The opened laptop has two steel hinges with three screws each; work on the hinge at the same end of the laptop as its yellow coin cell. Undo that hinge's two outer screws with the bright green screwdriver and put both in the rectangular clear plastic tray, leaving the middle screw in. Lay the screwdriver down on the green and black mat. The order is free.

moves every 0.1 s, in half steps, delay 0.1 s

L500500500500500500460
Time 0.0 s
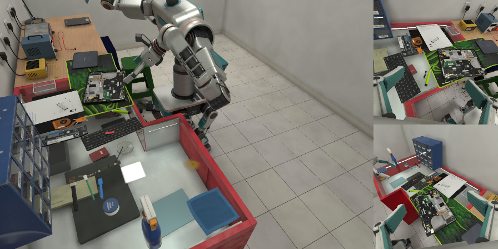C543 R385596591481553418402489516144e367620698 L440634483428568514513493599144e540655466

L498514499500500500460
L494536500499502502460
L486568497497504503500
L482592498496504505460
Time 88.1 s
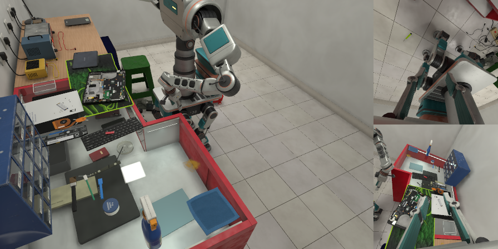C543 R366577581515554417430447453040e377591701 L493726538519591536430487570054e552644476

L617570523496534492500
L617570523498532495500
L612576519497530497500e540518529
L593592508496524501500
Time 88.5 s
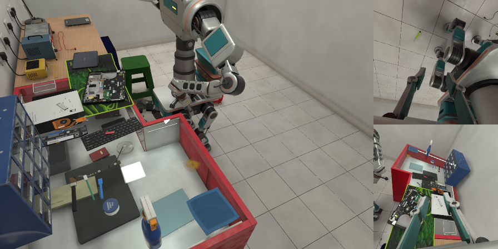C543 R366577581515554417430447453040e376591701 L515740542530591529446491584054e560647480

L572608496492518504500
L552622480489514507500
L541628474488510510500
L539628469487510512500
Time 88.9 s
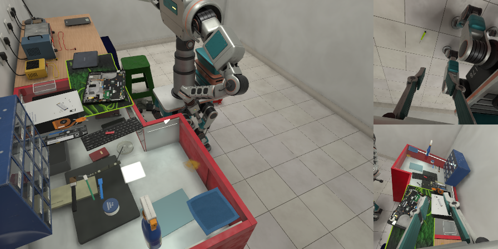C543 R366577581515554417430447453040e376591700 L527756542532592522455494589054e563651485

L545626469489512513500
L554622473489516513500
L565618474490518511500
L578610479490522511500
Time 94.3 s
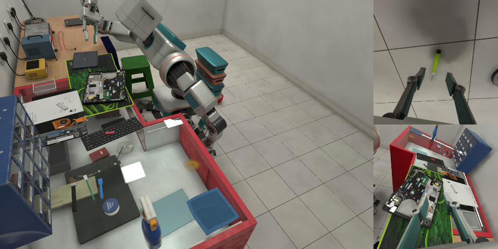C543 R366640581515554417430447452040e346663694 L560870533520598503489500599054e550728498

L504558501497502508500
L504574501498502510500
L506574502
L506564502500502506500
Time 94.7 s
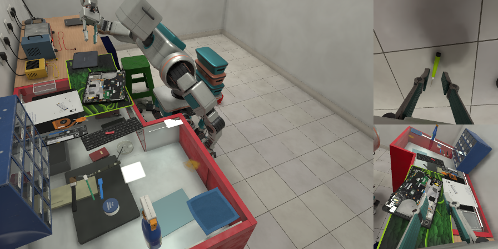C543 R366640581515554417430447452040e346664694 L560878533517599501490500600032e549733505

L504552501
L504542501
L501530503
hold
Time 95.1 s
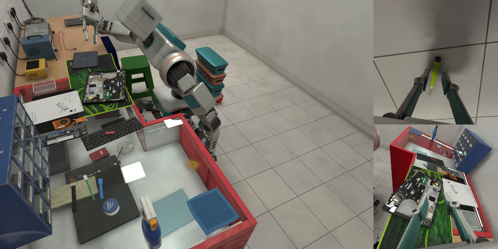C543 R366640581515554417430447452040e346664694 L561888533514599502491500600032e545741515

hold
L503500499
hold
hold
hold
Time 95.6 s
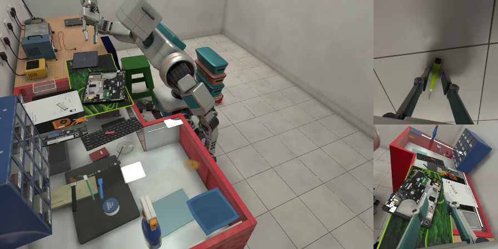C543 R366640581515554417430447452040e346664694 L561890533514599501491500600032e543742517

L502500501
hold
hold
L501500503
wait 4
L501502498
L501504496
L501506496
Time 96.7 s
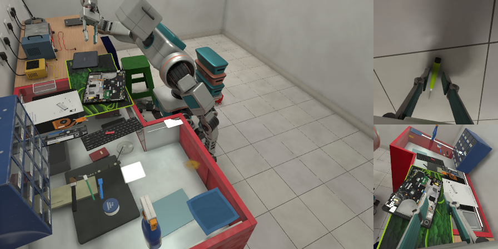C543 R366640581515554417430447452040e346664694 L561890533514599501491500600032e543743518

L501506498
L500506500
L500506500
L499506502
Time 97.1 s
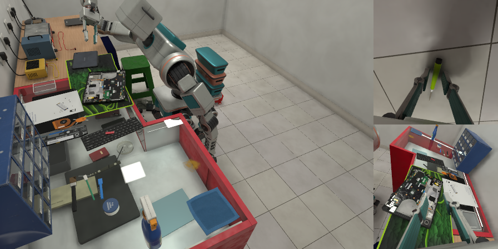C543 R365640581515554417430447452040e346664694 L561891533514599501491500600032e542743519

L500506500
L500506500
L500506500
L500506500
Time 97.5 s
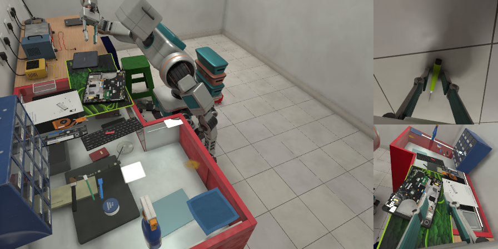C543 R366640581515554417430447452040e346664694 L561892533514599501491500600032e541744520

L500506500
L500506500
L500500500
hold
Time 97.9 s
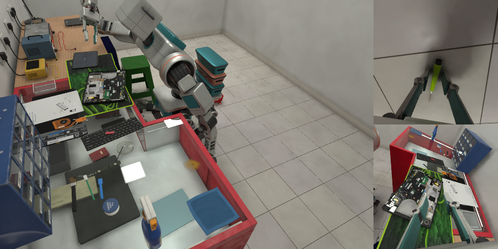C543 R365640581515554417430447452040e346664694 L561892533514599501491500600032e541745521

hold
hold
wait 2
L500500500500500500490
L500500500500500500477
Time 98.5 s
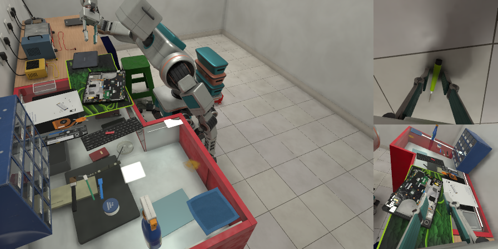C543 R365640581515554417430447452040e346664694 L561892533514599501491500600032e541745521

hold
hold
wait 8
L498490499
L498480499
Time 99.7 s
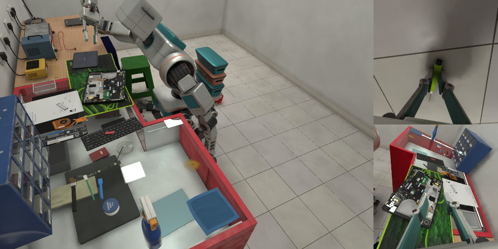C543 R365640581515554417430447452040e346664694 L561892533514599501491500600014e541745521

L500468500501500498500
L500460500500500494500
L502446501502498490500
L504434501502498484500
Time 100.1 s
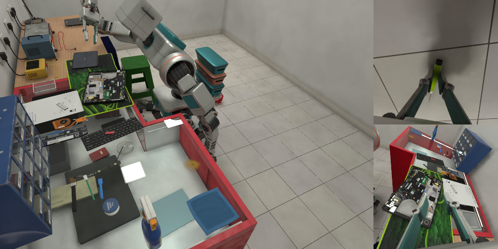C543 R366640581515554417430447452040e346664694 L561888533515599501491500600014e544741514

L506432502502498484500
L504442501504500484500
L502464501
hold
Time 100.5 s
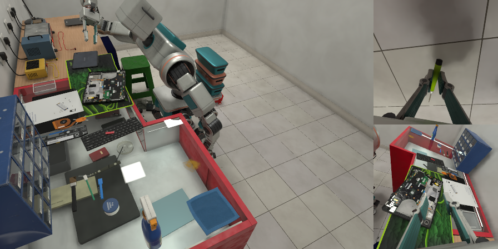C543 R366640581515554417430447452040e346664694 L561877533524597502490501600014e545735502

hold
L501498498
hold
hold
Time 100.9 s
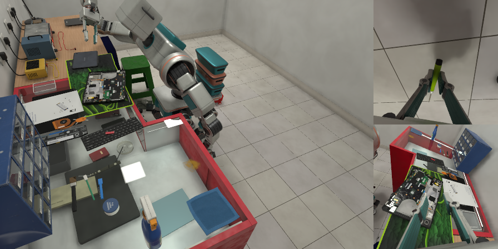C543 R365640581515554417430447452040e346664694 L561875533526597503490500600014e545733499

hold
R502492501 L494498498
R504480501499500502500e506480502 L491490497499500502500e498490499
R506466502e511466506 L485480495e497480497
R508452503499500504500e517450511 L485468495499500504500e497468497
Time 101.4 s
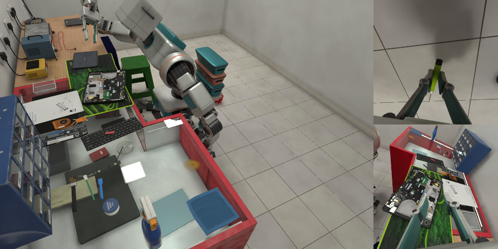C543 R366638581515554417430447452040e346663694 L560874532525597502490500600014e545733499

R505444504e522442510 L487458495e498458493
R504436501499500502500e524432509 L489446496e502450490
R506428502499500502500e527426508 L491438497500500500500e503444486
R506430502e529426508 L493438495e505442487
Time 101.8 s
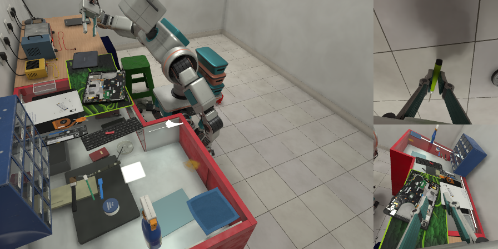C543 R367625582514553417431445453040e351650696 L557865531523597501490501600014e545724497

R502438501e528432510 L497442497500500500500e505446491
R502446501e528440510 L498450499e503450497
R502448501499500502500e530440511 L500450500e503452499
R502446501e530438511 L498448499500500500500e504448499
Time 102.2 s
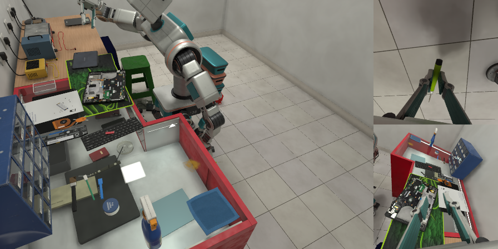C543 R368616582514554417431445453040e355641697 L556857531523597501490501600014e546717496

R499446502e532438512 L500448500e504448499
R500450500e532440512 L502448501e504450501
R498452499e531440509 L504448501e504448501
R500448500e531438507 L504444501e506446500
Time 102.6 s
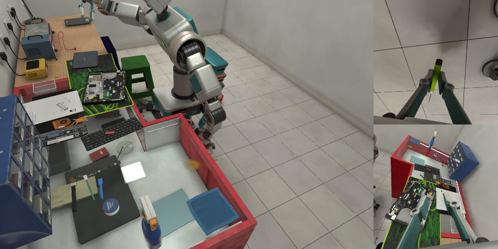C543 R368607582514553417432444453040e360630699 L556848531522597501490501600014e547708496

R500448500e531438507 L506446502e506446500
R498450499501502498500e530438506 L506444502e506446500
R496452499e530440505 L508444503e504446499
R496452499e528440504 L508444503501500498500e504446499
